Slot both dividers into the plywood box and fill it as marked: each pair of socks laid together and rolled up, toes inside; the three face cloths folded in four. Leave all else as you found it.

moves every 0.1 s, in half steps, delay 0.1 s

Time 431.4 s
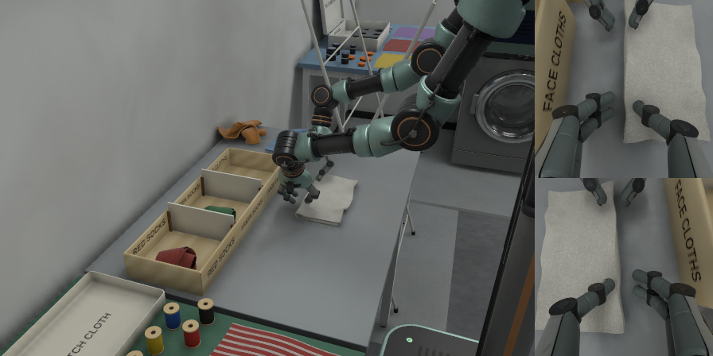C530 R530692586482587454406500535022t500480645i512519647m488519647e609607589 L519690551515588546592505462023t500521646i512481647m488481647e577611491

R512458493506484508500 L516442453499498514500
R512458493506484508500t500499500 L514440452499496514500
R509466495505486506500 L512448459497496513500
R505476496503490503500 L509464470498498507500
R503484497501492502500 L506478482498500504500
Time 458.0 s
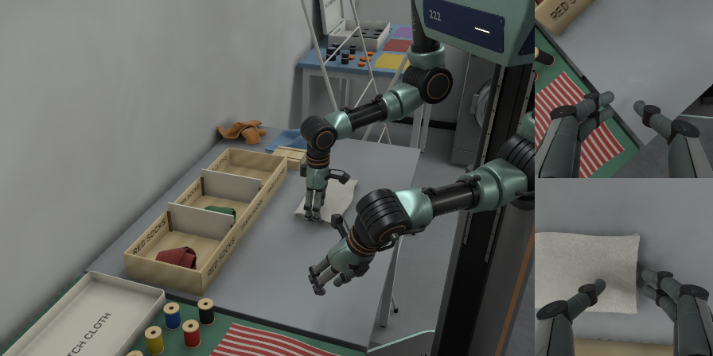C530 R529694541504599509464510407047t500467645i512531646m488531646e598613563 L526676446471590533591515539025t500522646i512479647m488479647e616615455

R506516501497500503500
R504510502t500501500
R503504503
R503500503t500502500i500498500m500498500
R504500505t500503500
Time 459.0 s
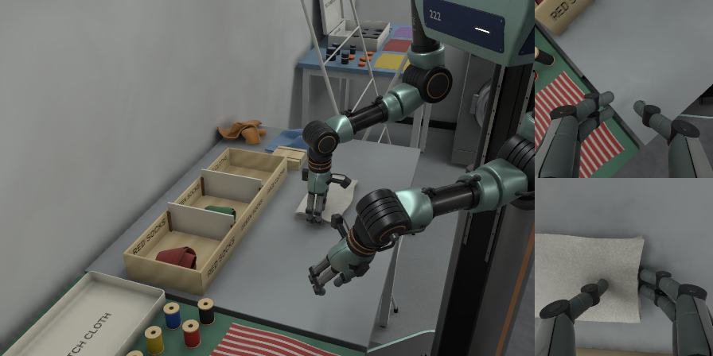C530 R530697542504599509464510407038t500473645i512528646m488528646e598613564 L526676446471590533591515539025t500522646i512479647m488479647e616615455

R505498506t500507499i500494499m500494499
R505498506502500499500t500506499i500495500m500495500
R502500506504500499500t500505499i500495500m500495500
R503500503t500505499i500495500m500496500
R503498503t500505499i500495499m500496499
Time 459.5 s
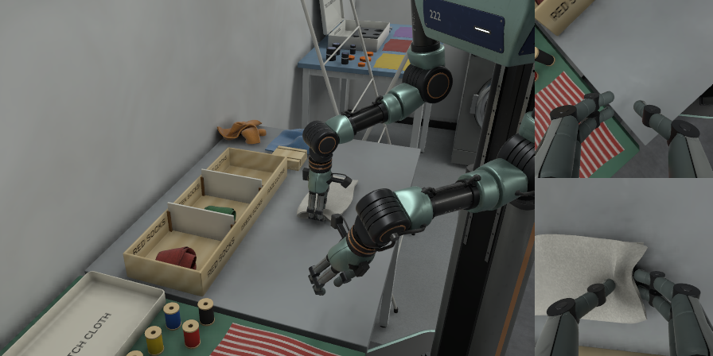C530 R531697544505599512464513408023t500481644i512521646m488520645e598613564 L526675446471590533591515539025t500522646i512479647m488479647e616615455

Ri500496499m500496499
Rt500503500i500496500m500496500
R501500502t500503500i500497500
Rt500503500i500497500m500497500
Rt500504499i500497499m500497499
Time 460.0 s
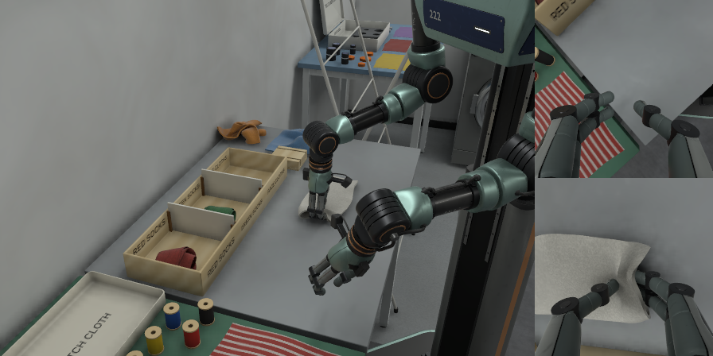C530 R531697544505599513464514408013t500486643i512515645m488515645e598613564 L526675446471590533591515539025t500522646i512479647m488479647e616615455

Ri500497499m500497499
hold
Rt500502500i500498500m500499500
Rt500501500
R500498500502500499500
R501500502t500503499i500497499m500498500
Rt500504499i500496499m500497500
R504500502502500499500t500509497i500493498m500493498
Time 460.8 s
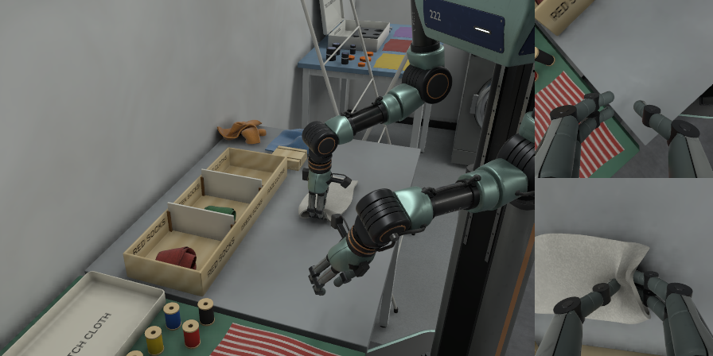C530 R531697544505599514464515408009t500487643i512514645m488513645e598613564 L526676446471590533591515539025t500522646i512479647m488479647e616615455

R503498503504500499500t500511495i500491497m500491497
R503500503504500499500t500511495i500491497
R504500505504500499500i500491497m500492497
hold
R503498503503500497500
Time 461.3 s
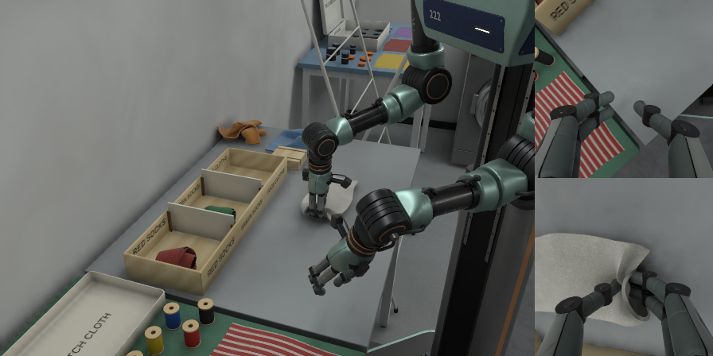C530 R531697545506598517464518408005t500489643i512512645m488511645e597614563 L526676446471590533591515539025t500522646i512479647m488479647e616615455

Rt500511496
R503500503503500500500m500492497
Ri500491497
Ri500490497m500491497
Rt500511495
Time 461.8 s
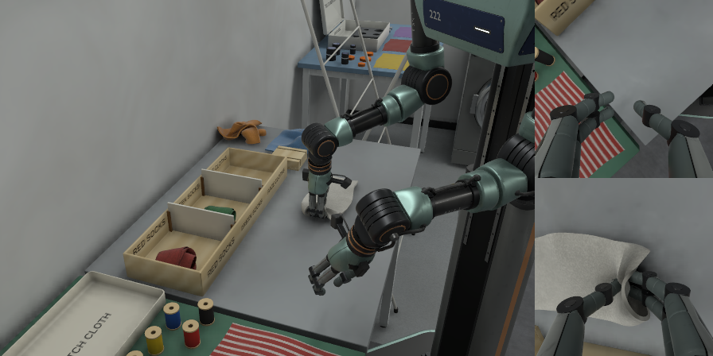C530 R532697545507598519464520409005t500490644i512512646m488511645e597614562 L526676446471590533591515539025t500522646i512479647m488479647e616615455

hold
Ri500490496m500490497
R503494503497500500500t500512495
R504486505496500501500
R505478509493500504500m500490496
R505470512488500505500i500489496
R506468513487500506500
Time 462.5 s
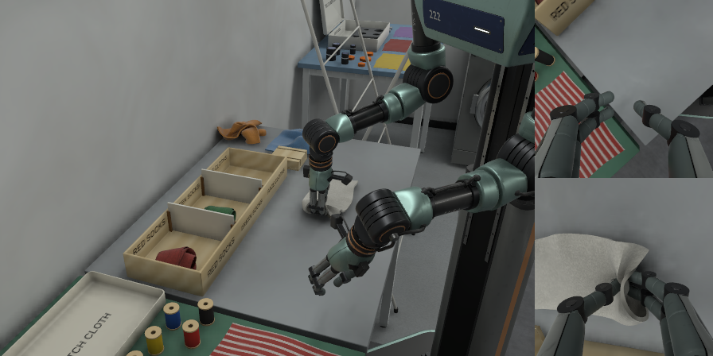C530 R532695546506599516464517408005t500490644i512512646m488511646e599613565 L526676446471590533591515539025t500522646i512479647m488479647e616615455

R507468515487500506500
R507470518487500506500
R508474519487500506500
R509476521487500506500t500512495
R509476524485500504500
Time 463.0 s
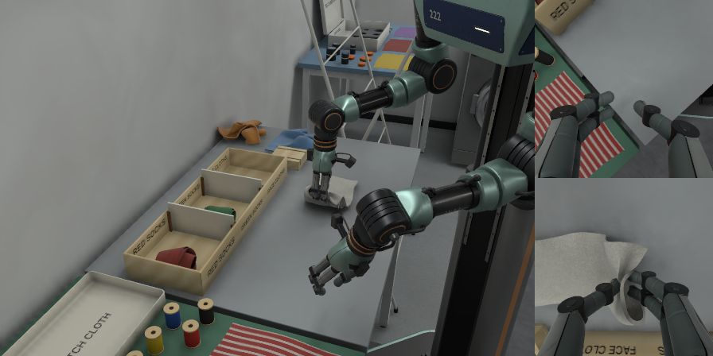C530 R533687550501600503464503407004t500490644i512512646m488511646e605610577 L526676446471590533591515539025t500522646i512479647m488479647e616615455

R510478525487500503500
R511480522488500505500t500512494i500488495
R508484516491500505500m500489495
R507488512494500502500
R505494506496500501500
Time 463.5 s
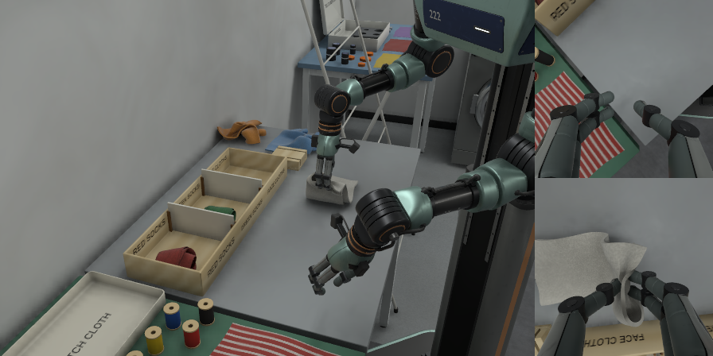C530 R536681556496600491464491407004t500491644i512512646m488511646e607604596 L526675446471590533591515539025t500522646i512479647m488479647e616615455

R503496500
hold
hold
hold
R504498505498500501500
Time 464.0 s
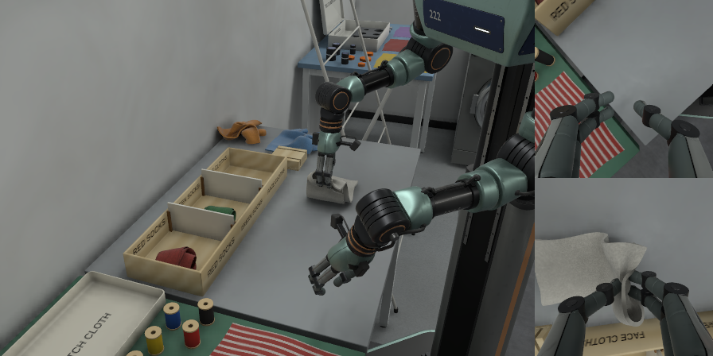C530 R536681556496599490464489407004t500491644i512512646m488511646e607603597 L526675446471590533591515539025t500522646i512479647m488479647e616615455

R506494511496500501500
R508492519493500504500
R510490525488500505500
R513488528487500506500
R514488530485500507500
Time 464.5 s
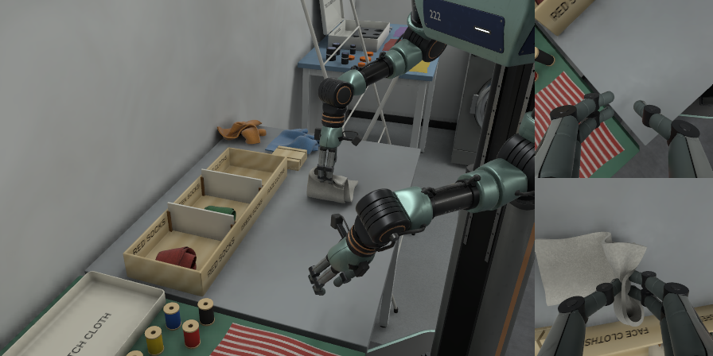C530 R538679561493598482464481408004t500491643i512512646m488511646e606595610 L526675446471590533591515539025t500522646i512479647m488479647e616615455

R514490530484500506500
R513494528484500506500
R513498528487500506500
R513502528487500506500
R513504528487500506500
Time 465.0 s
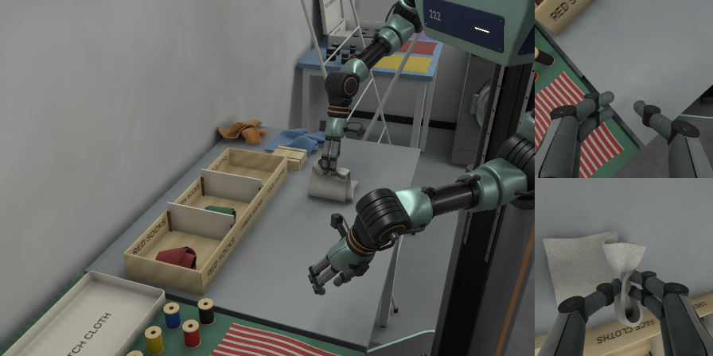C530 R541678569488594469466467412003t500491643i512512646m488511646e601580627 L526675446471590533591515539025t500522646i512479647m488479647e616615455

R513508528487500506500
R513510528487500506500
R513510528487500506500t500511495
R513510525485498504500
R511512522488500505500
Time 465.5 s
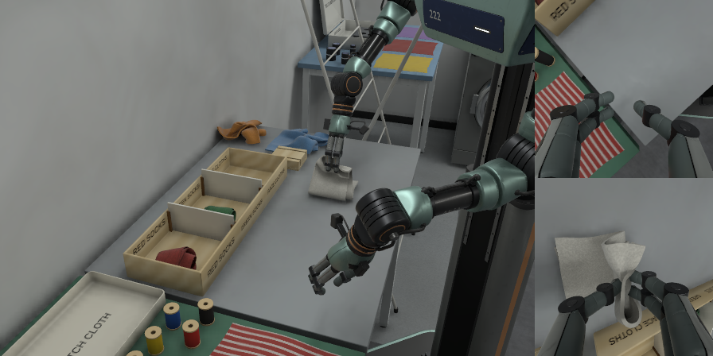C530 R543680576484590458468455417003t500491643i512512646m488511646e598572633 L526675446471590533591515539025t500522646i512479647m488479647e616615455

R511512519488500505500
R511514519487500506500
R511516519487500506500
R510516518488500505500
R510516518488500505500
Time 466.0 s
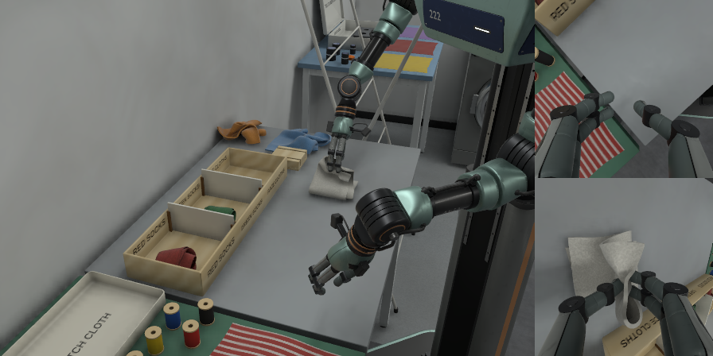C530 R546685582480583447470444423002t500492643i512511646m488511646e600572632 L526675446471590533591515539025t500522646i512479647m488479647e616615455

R508516516487500506500
R506514513489500506500
R505512512491500505500
R505508506493500504500
R503504503
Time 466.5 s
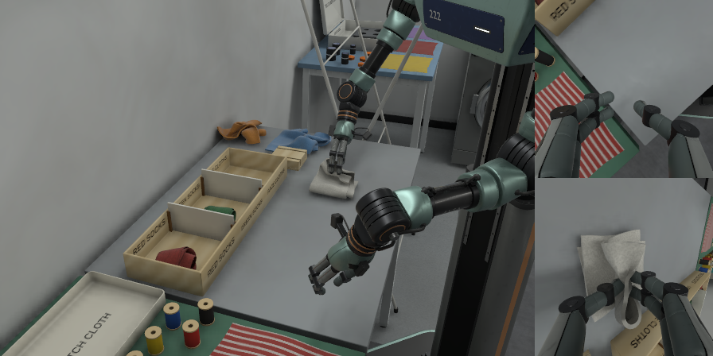C530 R547689585476576439472435429002t500492643i512511646m488511646e602577629 L526675446471590533591515539025t500522646i512479647m488479647e616615455

R503502500498500501500
hold
R502498499
hold
hold
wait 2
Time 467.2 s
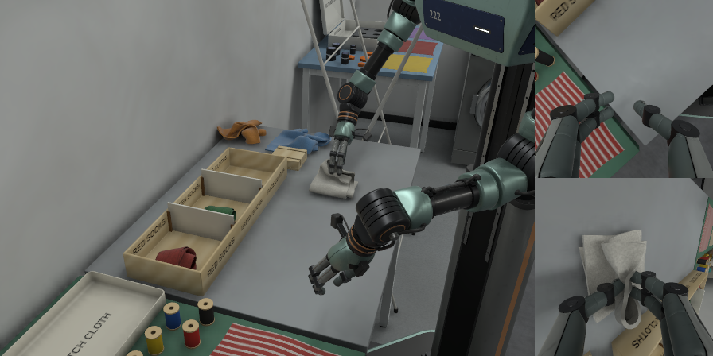C530 R547689586476576439473434430002t500492643i512511646m488511646e602577629 L526675446471590533591515539025t500522646i512479647m488479647e616615455

hold
R503498497
hold
R502498499
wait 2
R500502497498500501500
R500504497496500501500
R502506496494500502500
R502506496494500502500
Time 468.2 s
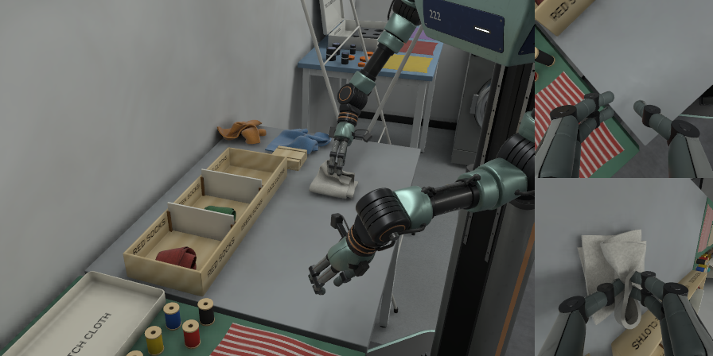C530 R547690585476574438473433431002t500492643i512511646m488511646e602578628 L526675446471590533591515539025t500522646i512479647m488479647e616615455

R501504494
R499502496498500501500
R501500494
R501498494t500509496i500490496m500490496
R499496493t500503499i500495498m500495498
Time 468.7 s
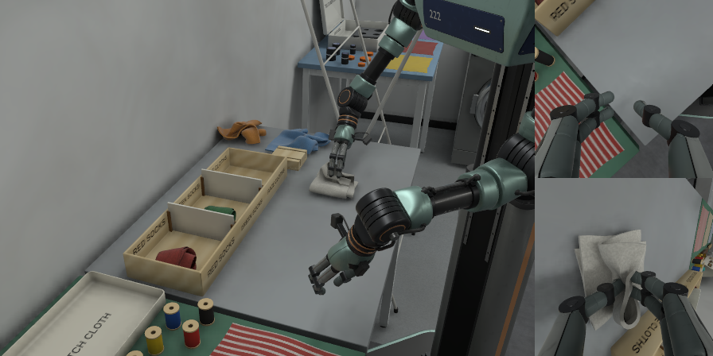C530 R547691584475572435474431433002t500492643i512511646m488511646e603581626 L526675446471590533591515539025t500522646i512479647m488479647e616615455

R499494493t500492502i500504500m500504500
R499492493502500499500t500489502i500506500m500507500
R498492494t500486502i500510500m500510500
R499494496503500500500t500488502i500509501m500509501
R501494494503500500500t500492501i500507501m500507501
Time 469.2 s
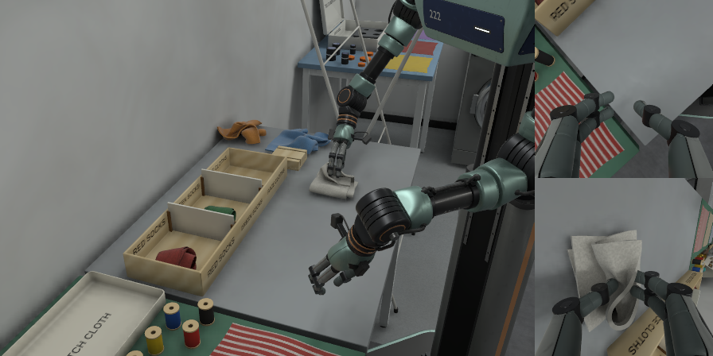C530 R546690583475573436474431432018t500482645i512517646m488517646e602580627 L526675446471590533591515539025t500522646i512479647m488479647e616615455

R502492496i500505500m500505500
R502492499502500499500t500497500i500504500m500505500
R503494503m500503500
R506494511502500499500t500497500i500503500m500503500
R508494516503500500500
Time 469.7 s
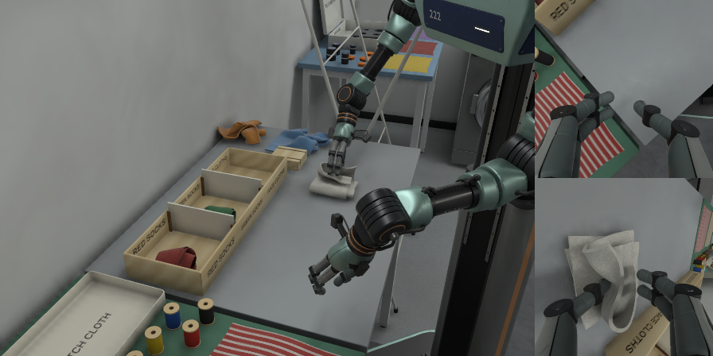C530 R546689583476574437473433431035t500473646i512525647m488526647e602578629 L526675446471590533591515539025t500522646i512479647m488479647e616615455

R511494519503500500500t500498500i500502500m500502500
R511494522
R511492522502500499500t500499500i500502500m500502500
R510492518504500499500
R508490516506500498500t500498500i500502500
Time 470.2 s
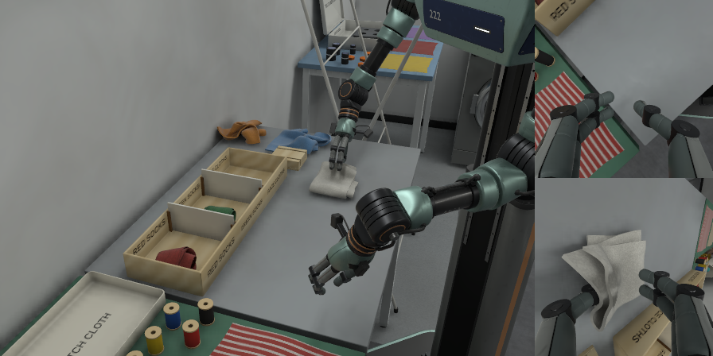C530 R548687588476575439473434430040t500471646i512528647m488528647e601574631 L526675446471590533591515539025t500522646i512479647m488479647e616615455

R507484515507500496500m500501500
R506478511510500497500m500501500
R506474508512500495500m500501500
R505476506512500495500
R504480505509500498500
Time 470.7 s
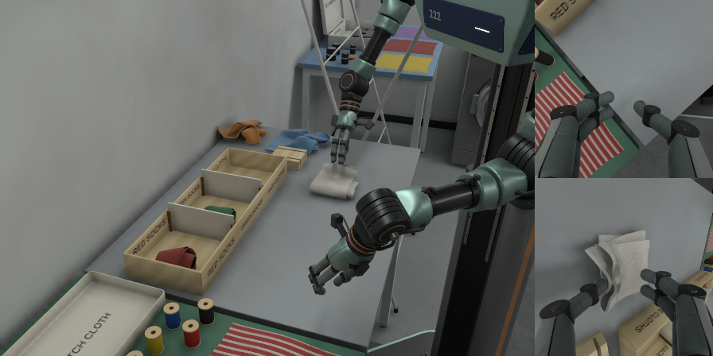C530 R550683592479581445471441424044t500469646i512530647m488530647e597565637 L526675446471590533591515539025t500522646i512479647m488479647e616615455

R503486503506500498500
hold
hold
hold
R502498493504500499500t500499500i500501500m500501500
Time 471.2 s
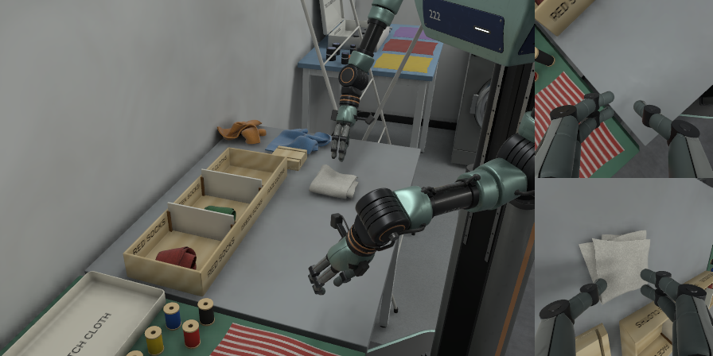C530 R550680593481584449469446422044t500469646i512530647m488530647e592560639 L526675446471590533591515539025t500522646i512479647m488479647e616615455

R500498487510500497500t500498500i500502500m500502500
R499498483512500495500
R496498483510500497500m500501500
R496498483510500497500
R497498484512500495500
